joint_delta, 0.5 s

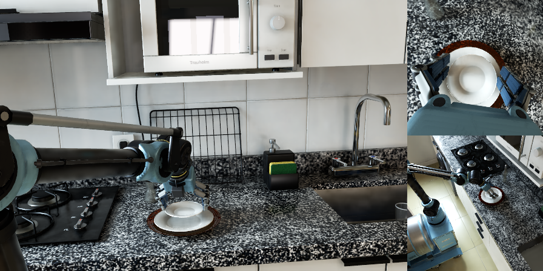R joints 30 -10 104 13 56 157, 789 -246 60, 57 -11 -81, -18 -98 1, 112. Camera -305 -233 518, 97 -7 -22, -8 -100 -3

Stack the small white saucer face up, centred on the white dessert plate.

R498498501499501502487
